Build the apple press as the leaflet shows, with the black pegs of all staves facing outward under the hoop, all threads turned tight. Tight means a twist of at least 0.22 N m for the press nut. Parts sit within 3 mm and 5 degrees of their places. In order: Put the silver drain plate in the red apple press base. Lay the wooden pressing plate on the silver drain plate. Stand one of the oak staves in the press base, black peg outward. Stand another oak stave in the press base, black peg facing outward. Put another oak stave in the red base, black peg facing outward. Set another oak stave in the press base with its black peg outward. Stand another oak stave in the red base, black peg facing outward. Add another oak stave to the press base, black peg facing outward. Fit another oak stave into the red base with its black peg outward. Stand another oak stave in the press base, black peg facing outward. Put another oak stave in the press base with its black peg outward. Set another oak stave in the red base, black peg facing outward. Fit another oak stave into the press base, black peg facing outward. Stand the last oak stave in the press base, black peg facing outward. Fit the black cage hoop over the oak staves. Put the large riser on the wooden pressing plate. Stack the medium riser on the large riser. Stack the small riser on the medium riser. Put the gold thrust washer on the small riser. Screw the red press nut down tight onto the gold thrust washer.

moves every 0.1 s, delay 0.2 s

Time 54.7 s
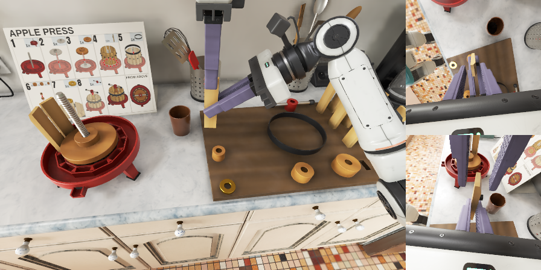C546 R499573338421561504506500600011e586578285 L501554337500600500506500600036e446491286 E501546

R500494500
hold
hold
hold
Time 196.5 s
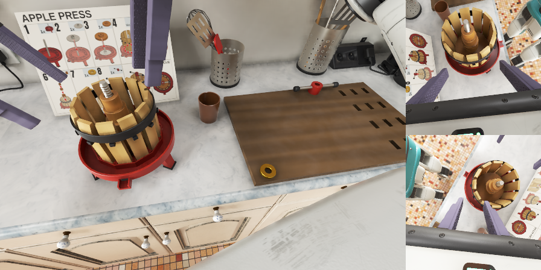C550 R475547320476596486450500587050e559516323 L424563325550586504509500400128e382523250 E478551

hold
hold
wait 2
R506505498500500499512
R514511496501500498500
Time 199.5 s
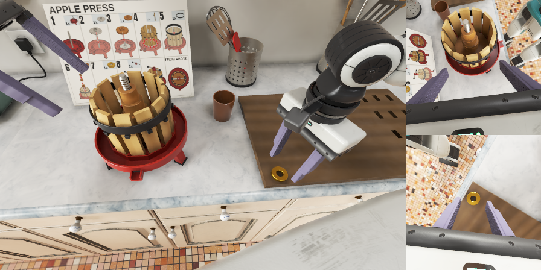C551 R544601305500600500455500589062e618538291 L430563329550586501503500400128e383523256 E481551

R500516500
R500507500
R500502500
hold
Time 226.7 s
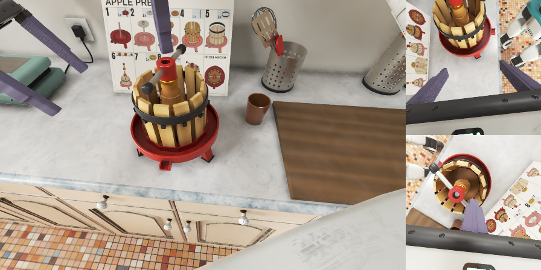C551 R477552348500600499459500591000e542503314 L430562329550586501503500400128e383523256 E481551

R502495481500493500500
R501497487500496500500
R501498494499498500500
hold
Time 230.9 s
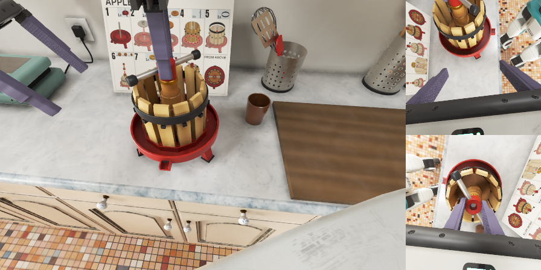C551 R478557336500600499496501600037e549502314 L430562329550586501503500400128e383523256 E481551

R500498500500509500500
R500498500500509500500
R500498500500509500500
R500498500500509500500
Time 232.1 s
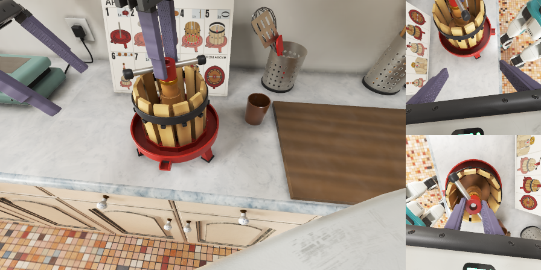C551 R478557336499600500537500593037e549500313 L430562329550586501503500400128e383523256 E481551

R500500500500500500500
hold
hold
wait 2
R500500500500499500523
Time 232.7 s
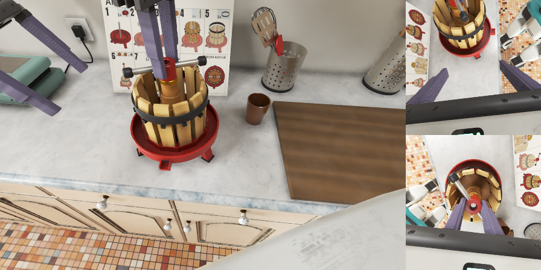C551 R478557336499600500542500591037e549499313 L430562329550586501503500400128e383523256 E481551

hold
hold
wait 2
R500494499
R500484499
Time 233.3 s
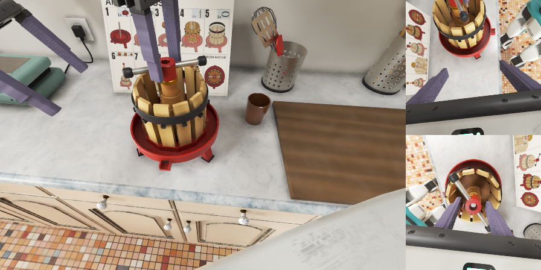C551 R478557336499600500542500591060e549499313 L430562329550586501503500400128e383523256 E481551

R502472499
R506462497
R518466491
R532478484e532488493
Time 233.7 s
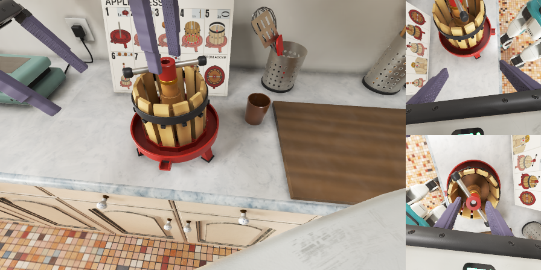C551 R478550336499600500541500591060e548497311 L430562329550586501503500400128e383523256 E481551

R546489478e549491493
R553494474e556497492
R550496475e551502491
R542498479e541504490
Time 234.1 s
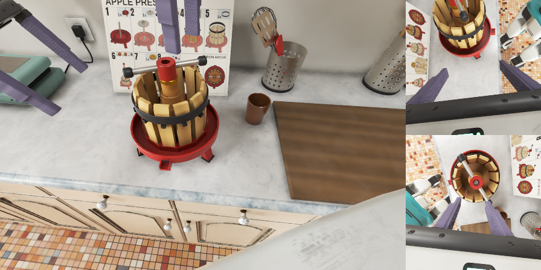C551 R491540330499600500541500591060e561492308 L430562329550586501503500400128e383523256 E481551

R529499485
R518499490
R509499495
hold
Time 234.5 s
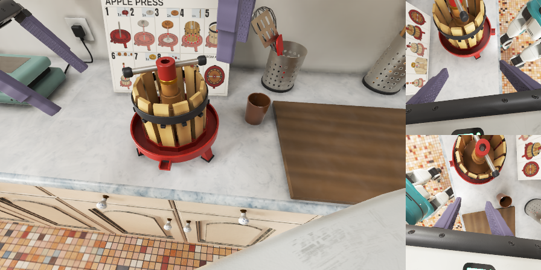C551 R509538321499600501541500591060e580493304 L430562329550586501503500400128e383523256 E481551

hold
hold
hold
R500501500
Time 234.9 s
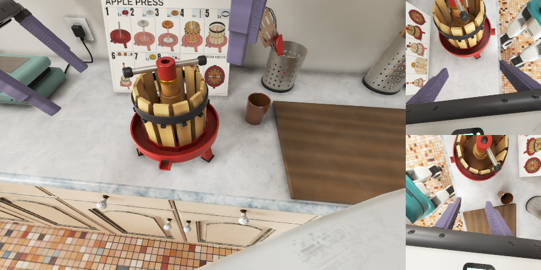C551 R511538319499600500541500591060e582493303 L430562329550586501503500400128e383523256 E481551

hold
hold
hold
hold
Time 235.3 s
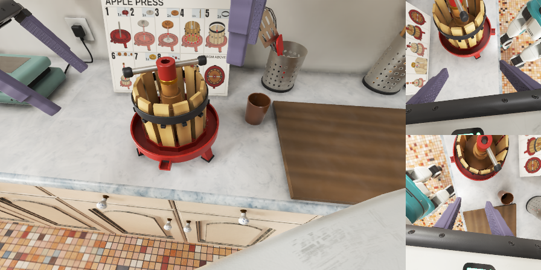C551 R511538319499600500541500591060e582493303 L430562329550586501503500400128e383523256 E481551

hold
hold
hold
hold
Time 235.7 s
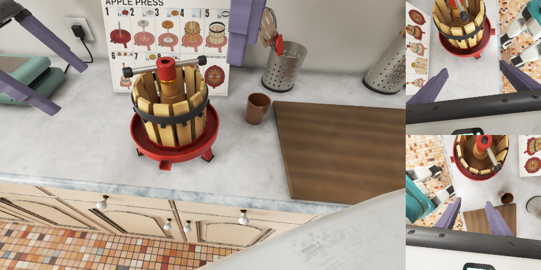C551 R511538319499600500541500591060e582493303 L430562329550586501503500400128e383523256 E481551

hold
hold
hold
hold
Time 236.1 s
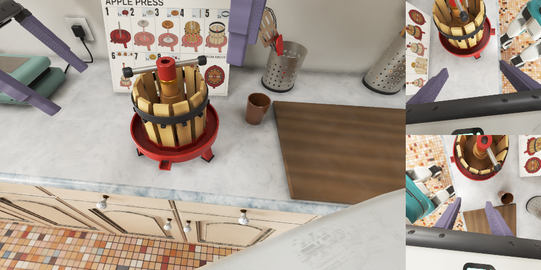C551 R511538319499600500541500591060e582493303 L430562329550586501503500400128e383523256 E481551

done
